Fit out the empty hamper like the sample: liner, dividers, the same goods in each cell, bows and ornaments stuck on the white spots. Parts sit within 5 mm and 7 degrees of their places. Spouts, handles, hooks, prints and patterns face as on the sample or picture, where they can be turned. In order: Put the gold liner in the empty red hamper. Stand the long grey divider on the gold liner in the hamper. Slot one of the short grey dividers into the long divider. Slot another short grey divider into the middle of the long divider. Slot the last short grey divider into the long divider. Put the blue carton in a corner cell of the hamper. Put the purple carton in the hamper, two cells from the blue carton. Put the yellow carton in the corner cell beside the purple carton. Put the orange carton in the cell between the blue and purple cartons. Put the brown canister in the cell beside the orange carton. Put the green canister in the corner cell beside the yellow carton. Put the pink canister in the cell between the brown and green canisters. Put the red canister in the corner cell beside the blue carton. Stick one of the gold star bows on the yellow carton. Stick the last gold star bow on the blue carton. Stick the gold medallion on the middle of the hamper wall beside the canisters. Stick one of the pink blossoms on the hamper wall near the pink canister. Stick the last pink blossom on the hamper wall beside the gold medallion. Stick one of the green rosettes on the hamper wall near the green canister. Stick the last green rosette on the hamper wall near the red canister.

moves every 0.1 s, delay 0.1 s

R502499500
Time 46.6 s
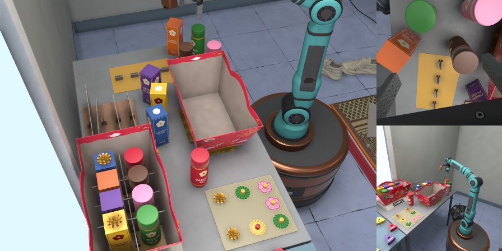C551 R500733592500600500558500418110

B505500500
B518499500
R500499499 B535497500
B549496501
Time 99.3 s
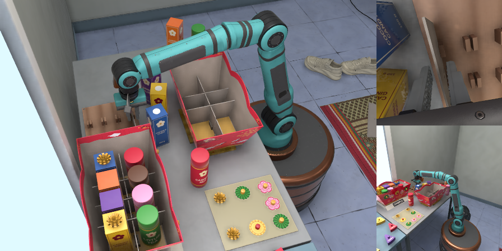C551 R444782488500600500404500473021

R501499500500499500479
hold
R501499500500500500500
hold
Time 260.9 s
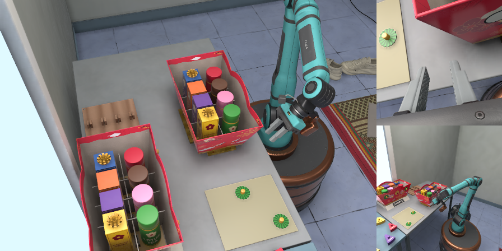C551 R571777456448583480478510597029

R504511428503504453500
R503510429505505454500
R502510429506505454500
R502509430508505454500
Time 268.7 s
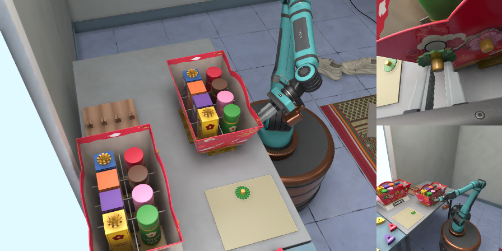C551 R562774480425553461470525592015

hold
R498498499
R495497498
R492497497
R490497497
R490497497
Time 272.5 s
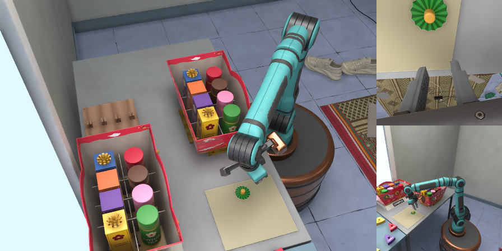C551 R551786421537590522450500586030

R481519492
R492511498
hold
hold
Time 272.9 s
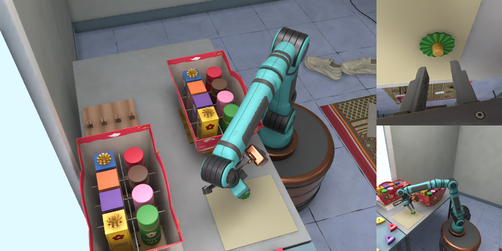C551 R545791418546585527449500586030

R500500501
hold
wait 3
R500498503
hold
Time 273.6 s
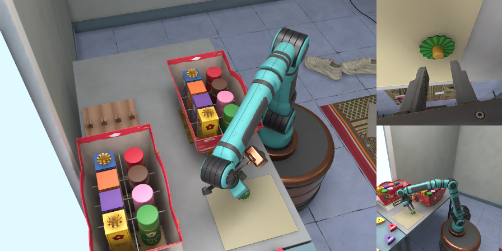C551 R545792418545585527449500586030

hold
hold
hold
R502506502500500500495
R504513504
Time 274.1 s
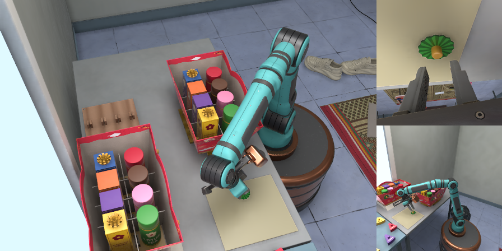C551 R545792418545585527449500586030

R505519505
R505519505
R504514504
R502507502
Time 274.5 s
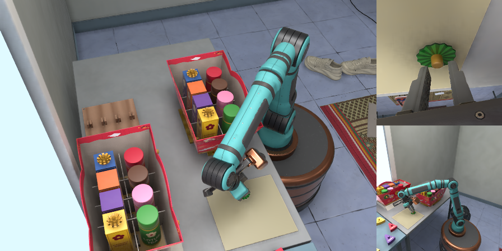C551 R546798419546585527449500586025

hold
R500499501500500500490
hold
hold
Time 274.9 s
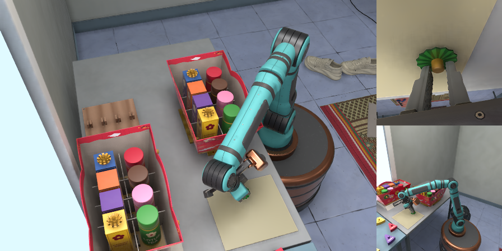C551 R546799419546585527449500586015

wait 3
R500494501
R500490501
R500490501
hold
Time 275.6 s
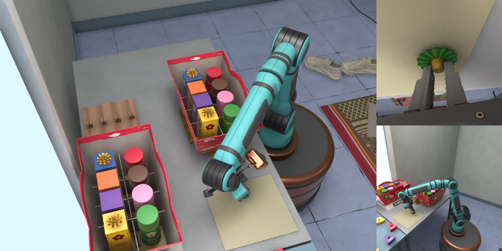C551 R546797419546585527449500586015

hold
hold
R501498502
hold
hold
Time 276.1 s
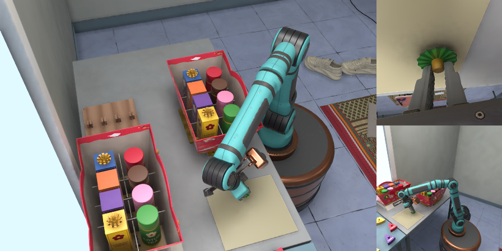C551 R546796419546585527449500586015

hold
R500491501
R500481501
R499463501499500502500
R499447503499500504500
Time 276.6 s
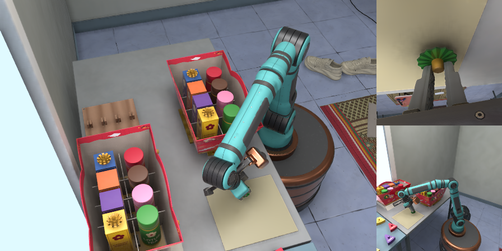C551 R546794419546585527449500586015

R498437511499500507500
R498434521499500511500
R496436532498500515500
R495438540497500518500
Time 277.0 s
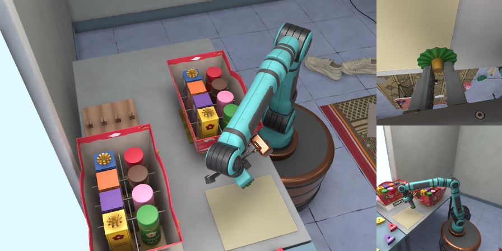C551 R546775423539588526450496586015

R494441546497500520500
R493443548497500521500
R493445550497500522500
R493446552497499522500
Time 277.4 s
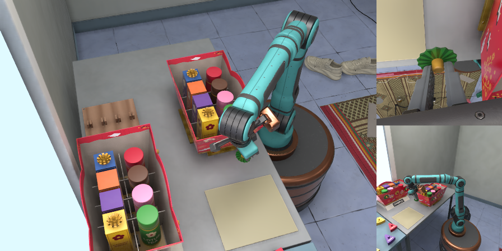C551 R544757436519595523451489587015

R494448554496499522500
R494450556496499522500
R495452558496500522500
R495454560496500521500
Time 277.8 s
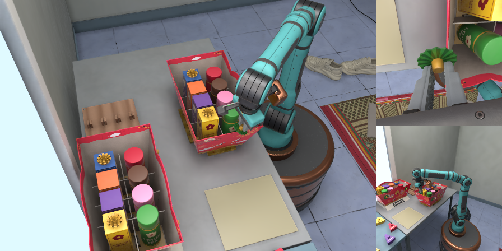C551 R542741453496598519454481587015

R496457562495500521500
R497460564495500521500
R499465567495500522500
R501470569494500522500
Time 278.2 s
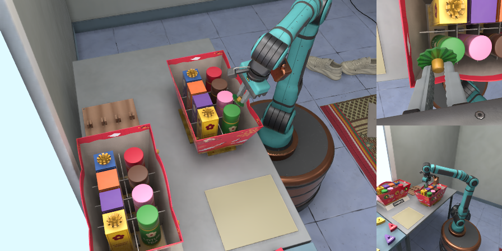C551 R540728472474595514459476588015

R502477570494500522500
R504485572494499522500
R506495571494499521500
R508505571494499521500
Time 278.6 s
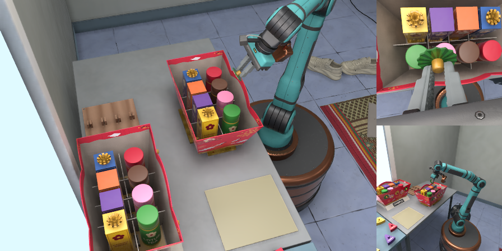C551 R541721493452587508465472589015

R510516568493499521500
R512525564493499521500
R513534559493499521500
R514541554493499521500
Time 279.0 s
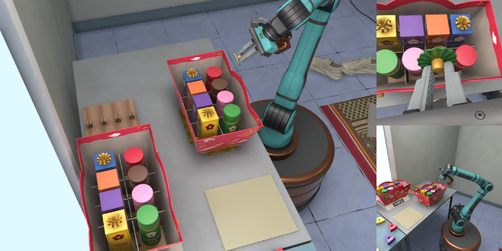C551 R544726515433574502470472591015

R513547549493499520500
R513551545493498520500
R512554540493498519500
R512557537493498519500
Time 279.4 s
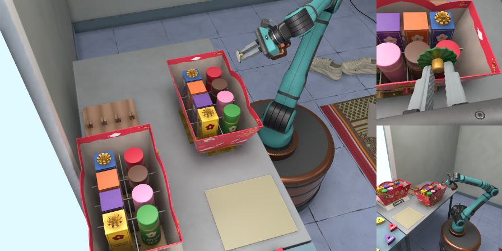C551 R548741530418557496476472593015

R511559534494498517500
R509559530495498514500
R506550523497498510500
R503539516
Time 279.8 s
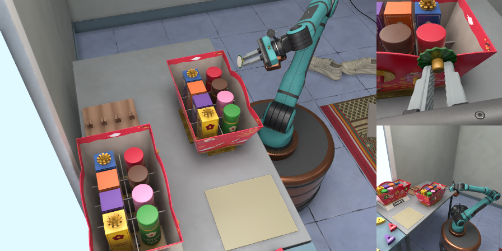C551 R551759542409540490479474594015

R500529510499499503500
R499524508
R499522507500500501500
R496519506500500501500
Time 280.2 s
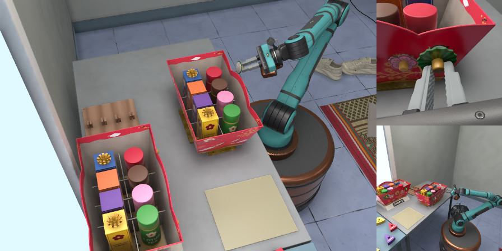C551 R551769545407536489479475594015

R493513503
R490509501
R490506499
hold
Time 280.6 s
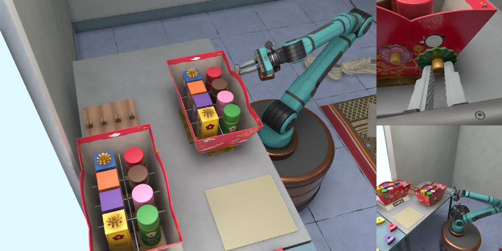C551 R550774547407536489479474594015

R496501500
hold
hold
hold
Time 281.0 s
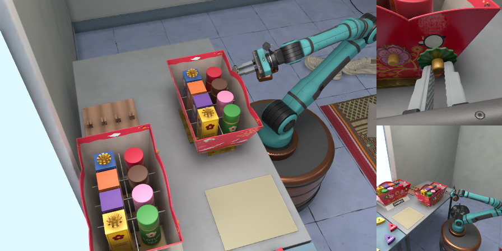C551 R548774547407536489479474594015

hold
hold
R498500499
R498500498
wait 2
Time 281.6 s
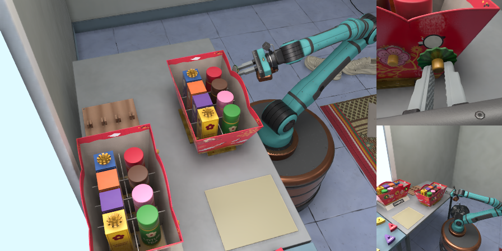C551 R548774546407536489479474594015

hold
R499500499
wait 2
R497500498
R493500498
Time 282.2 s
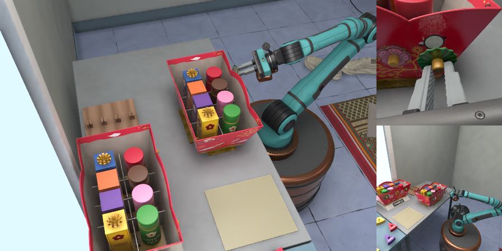C551 R548774546407536489479474594015

R490499497
R488498496
R488498496
R487497496
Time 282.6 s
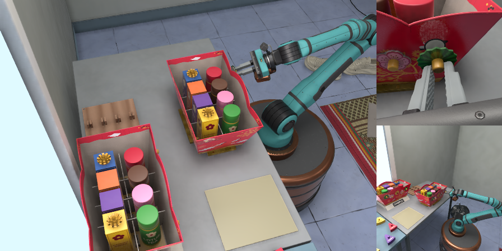C551 R545774545407536489479474594015

R487498496
R487497496
R487498497
R489498497
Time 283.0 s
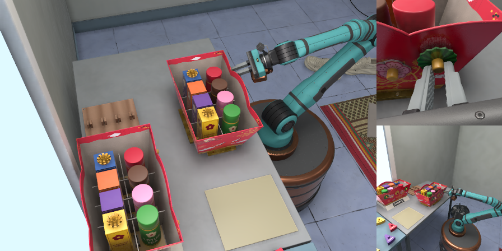C551 R541773544407536489479474594015

R492499498
hold
R497500499
hold
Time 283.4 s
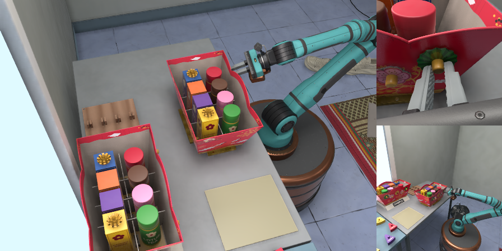C551 R540773544407536489479474594015

hold
hold
R498500499500500500510
hold
R498499499
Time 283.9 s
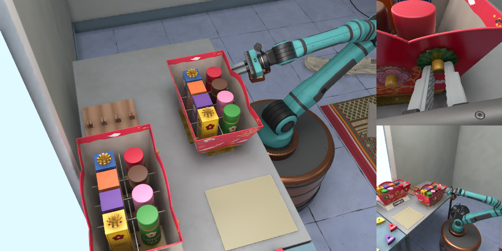C551 R539773544407536489479474594025

hold
hold
hold
hold
R506500502
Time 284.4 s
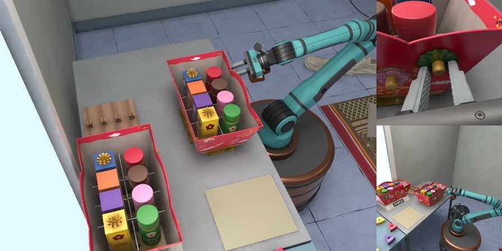C551 R539773544407535489479474594025

R515498503
R526494503497499498500
R533488501494498495535
R534480496491496491500
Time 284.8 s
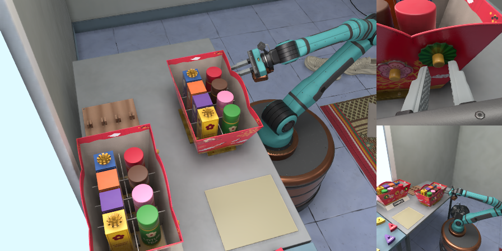C551 R546772544408536488478477595035

R532471489488495488500
R528463482486494485500
R525458478485494484500
R521460479487494485500
